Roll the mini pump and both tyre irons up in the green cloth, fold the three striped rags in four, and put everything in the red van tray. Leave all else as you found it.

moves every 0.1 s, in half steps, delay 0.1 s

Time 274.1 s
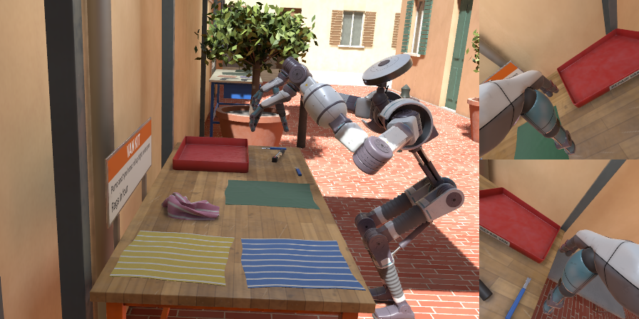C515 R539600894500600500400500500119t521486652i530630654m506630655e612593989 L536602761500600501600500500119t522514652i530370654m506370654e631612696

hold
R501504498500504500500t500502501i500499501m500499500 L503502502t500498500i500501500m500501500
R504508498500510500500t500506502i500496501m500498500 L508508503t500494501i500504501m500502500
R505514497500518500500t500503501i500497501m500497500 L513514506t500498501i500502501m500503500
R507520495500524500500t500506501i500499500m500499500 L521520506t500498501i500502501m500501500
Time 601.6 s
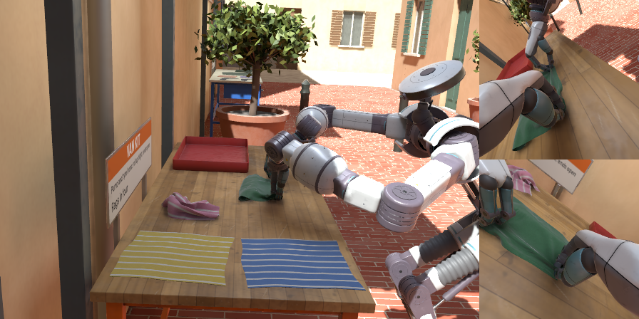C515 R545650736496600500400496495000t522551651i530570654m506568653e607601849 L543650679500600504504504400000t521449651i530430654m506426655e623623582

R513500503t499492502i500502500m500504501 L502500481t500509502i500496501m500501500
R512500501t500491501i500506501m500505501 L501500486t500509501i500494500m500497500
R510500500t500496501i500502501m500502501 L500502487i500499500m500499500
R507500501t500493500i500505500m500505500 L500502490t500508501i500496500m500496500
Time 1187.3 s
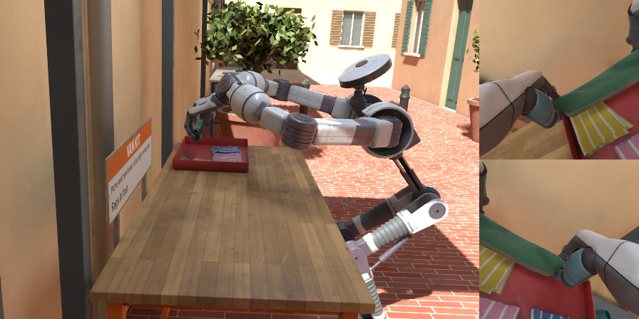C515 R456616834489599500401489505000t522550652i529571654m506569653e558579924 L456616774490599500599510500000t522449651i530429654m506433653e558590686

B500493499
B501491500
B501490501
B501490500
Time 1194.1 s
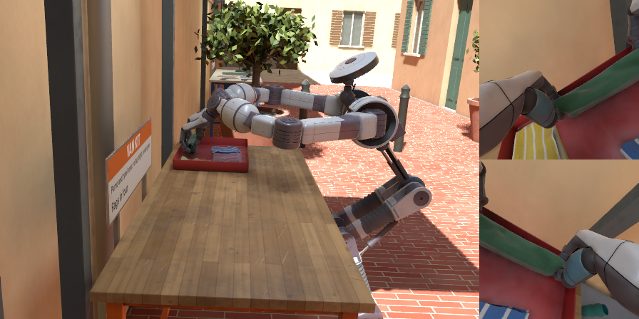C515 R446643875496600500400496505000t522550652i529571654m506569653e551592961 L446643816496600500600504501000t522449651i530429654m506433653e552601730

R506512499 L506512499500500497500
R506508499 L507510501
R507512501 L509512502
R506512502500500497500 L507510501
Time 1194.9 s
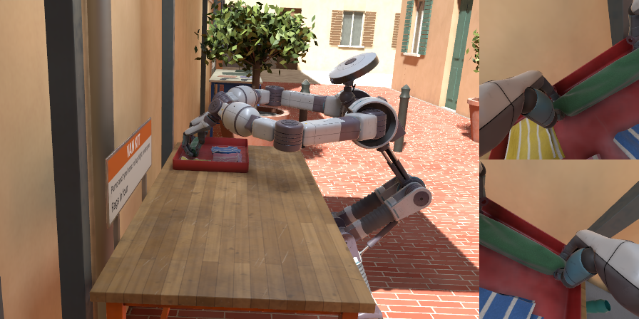C515 R449648875498600500400498505000t522550652i529571654m506569653e551594962 L449648815498600500600502501000t522449651i530429654m506433653e553604728

R503506500 L504504501
L502504501
hold
hold
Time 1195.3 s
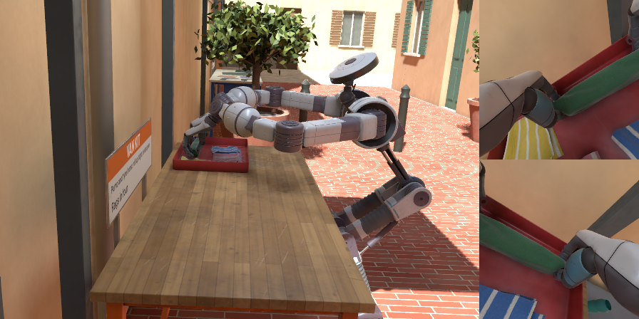C515 R449648875498600500400498505000t522550652i529571654m506569653e551594963 L449649815498600500600502501000t522449651i530429654m506433653e553604728

hold
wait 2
L500500503
hold
hold
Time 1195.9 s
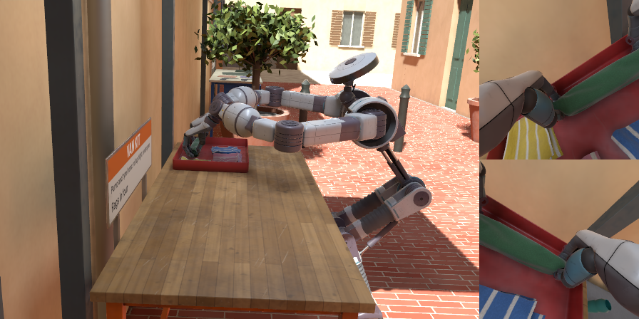C515 R449648875498600500400498505000t522550652i529571654m506569653e551594963 L450649816498600500600502501000t522449651i530429654m506433653e553604728

hold
Rt502518493i500487495m500496498 Lt502484494i499514495m501504499
Rt502516494i500488496m500496499 Lt501488496i499511496m501502499
Rt501514495i500490497m500497499 L500502500t501489497i500510497
R500502500t500506498i500494498m500499500 Lt500496499i500505498m500499500
Rt500497501i499500500m500502501 Lt500504501i500500499m500495501
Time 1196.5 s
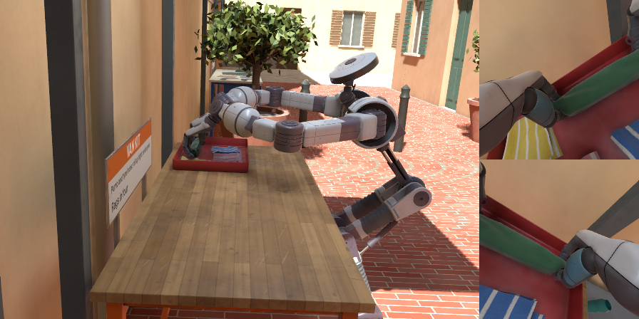C515 R449649875498600500400498505000t522550652i530571654m506570653e551594963 L450649816498600500600502501000t522450652i530429654m506432653e553604728

Rt499493502i500502501m500503501 Lt499507501i500498500m500495501
Rt499493502m500503501 Lt500507501m500495501
Rt500495501 Lt500505501i500498501m500498501
Rt500497500i500502500m500503500 Lt500504500i500497500m500497500
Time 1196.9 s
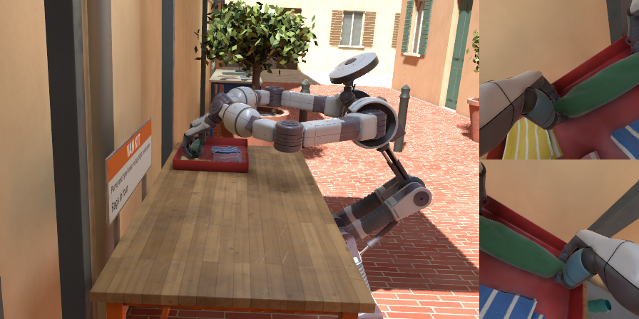C515 R449649875498600500400498505010t521543654i530573655m506573655e551594963 L450649816498600500600502501010t521458653i530427654m506427655e553604728

Rt500497500i500503500m500503500 Li500497500
hold
hold
hold
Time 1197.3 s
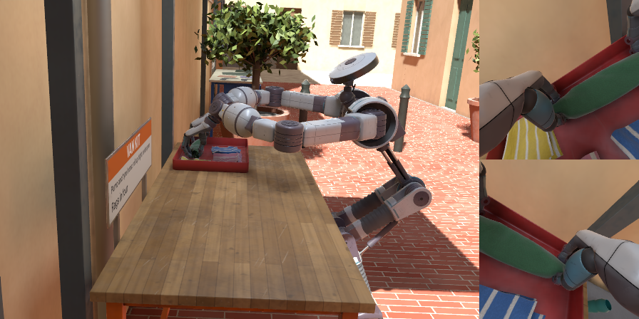C515 R449649875498600500400498505015t521540654i530576655m506576655e551594963 L450649816498600500600502501016t521460653i530424654m506424654e553604728

hold
Rt501498500i500502500m500502500 Lt500503500i500497500m500496500
Rt501497500i500503500m500503500
Rm500503500
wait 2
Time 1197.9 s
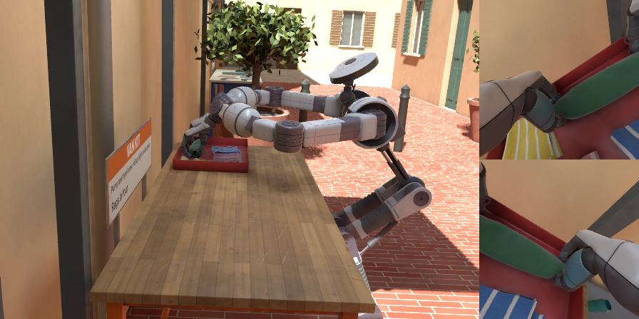C515 R449649875498600500400498505021t522537654i530579655m506579655e551594963 L450649816498600500600502501022t521463653i530421654m506421654e553604728

hold
Rt500498500i500502500m500502500 Lt500503500i500496500m500497500
Rt500497500i500504500m500503500
hold
R503500500
hold
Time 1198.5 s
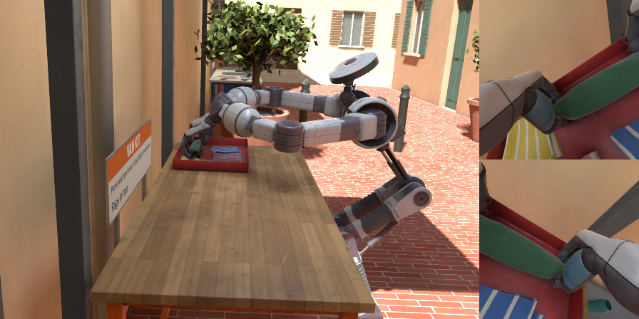C515 R449649875498600500400498505027t521534654i530582655m506582655e551594963 L450649816498600500600502501028t521466653i530417654m506418654e553604728

R500500500
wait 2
Rt500498500i500501500m500502500 Lt501503500i500497500m500497500
Rt500497500i500503500m500503500
hold
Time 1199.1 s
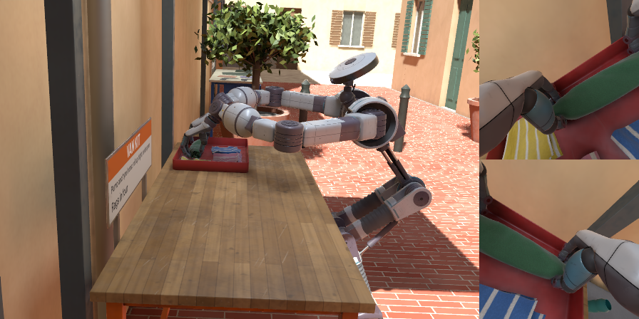C515 R449649875498600500400498505030t521533654i530583655m506583655e551594963 L450649816498600500600502501031t521467653i530416654m506416654e553604728

hold
Lt500501500
hold
hold
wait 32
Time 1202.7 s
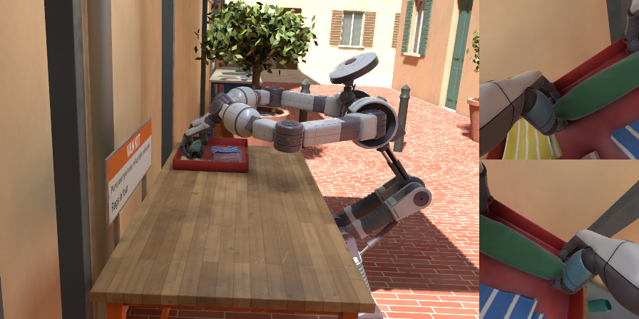C515 R449649875498600500400498505034t521531654i530585655m506585655e551594963 L450649816498600500600502501035t521469653i530414655m506415654e553604728

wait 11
Rt500498500i500501500m500502500 Lt500503500i500497500m500497500
R500498500t500496500i500503500m500504500 L502498501
hold
hold
hold
hold
hold
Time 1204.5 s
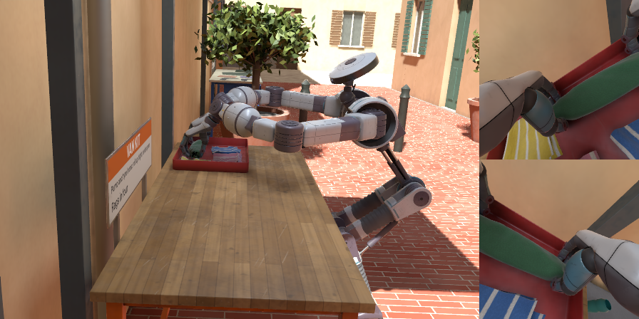C515 R449648875498600500400498505041t521528654i530588655m506589655e551594963 L450649816498600500600502501040t521472653i530411655m506412654e553604728

hold
Rt500498500i500502500m500501500 Lt500503500i500497500m500497500
Rt500497500i500503500m500503500
hold
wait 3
